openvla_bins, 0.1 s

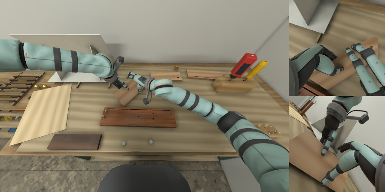R -58 -62 555, -40 22 89, -60 -80 -7, 81, tips 13 -15 101, 18 93 102, 3 94 103. L -102 -44 562, 67 51 54, 62 2 -79, 9, tips 13 -29 104, 15 -50 105, 3 -50 106. Base. Head 0 42. Camera 479, 0 -62 -79

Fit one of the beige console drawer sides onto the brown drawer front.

136 125 116 118 136 124 255 128 128 128 128 128 128 128 128 128 128 128 128 128 128 128 0 128 128 128 128 128 128 128 128 128 128 128 128 128 128
